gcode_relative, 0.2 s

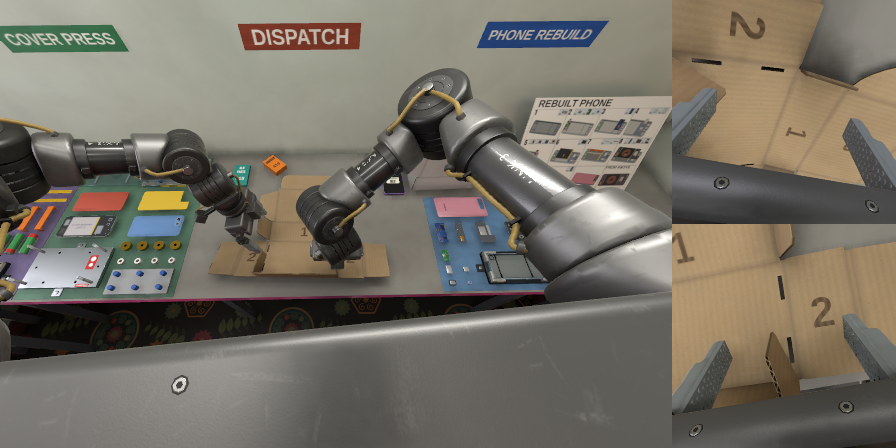R 391 -34 85, 28 -2 -96, -7 -100 0, 97. L 478 171 101, -1 -22 -97, 100 -6 0, 110. Base. Head -6 60. Camera 116 -5 732, 50 -5 -87, -10 -100 0

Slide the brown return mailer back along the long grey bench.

T1 G91 G1 X0.0 Y5.8 Z-33.9 A0.1 B-0.9 C0.0 S97.0
